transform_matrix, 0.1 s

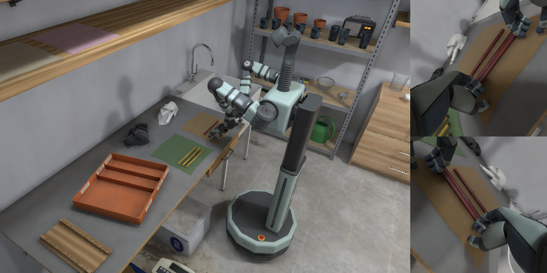R 388 -76 868, 3 2 -100, 99 12 4, 17, tips 12 25 104, 18 54 105, 3 54 105, -10 55 102. L 387 88 868, 1 -2 -100, -99 13 -1, 19, tips 12 -24 104, 18 -55 105, 3 -55 105, -11 -55 103. Base. Camera -305 1377 2039, 41 -67 -62, -84 -54 3
right matrix: -0.124 0.992 0.035 0.388 0.992 0.123 0.016 -0.076 0.012 0.036 -0.999 0.868; gripper: 0.017; thumb: 0.012 0.025 0.104; index: 0.018 0.054 0.105; middle: 0.003 0.054 0.105; ring: -0.010 0.055 0.102
left matrix: -0.126 -0.992 0.011 0.387 -0.992 0.126 -0.021 0.088 0.019 -0.014 -1.000 0.868; gripper: 0.019; thumb: 0.012 -0.024 0.104; index: 0.018 -0.055 0.105; middle: 0.003 -0.055 0.105; ring: -0.011 -0.055 0.103
base: 0.000 0.000 0.000

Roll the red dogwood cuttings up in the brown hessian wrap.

right matrix: -0.123 0.992 0.035 0.389 0.992 0.123 0.017 -0.076 0.012 0.037 -0.999 0.867; gripper: 0.024; thumb: 0.013 0.020 0.104; index: 0.018 0.059 0.105; middle: 0.003 0.059 0.105; ring: -0.010 0.060 0.102
left matrix: -0.126 -0.992 0.011 0.387 -0.992 0.126 -0.021 0.087 0.019 -0.014 -1.000 0.866; gripper: 0.026; thumb: 0.012 -0.019 0.104; index: 0.017 -0.060 0.105; middle: 0.003 -0.060 0.105; ring: -0.011 -0.061 0.103
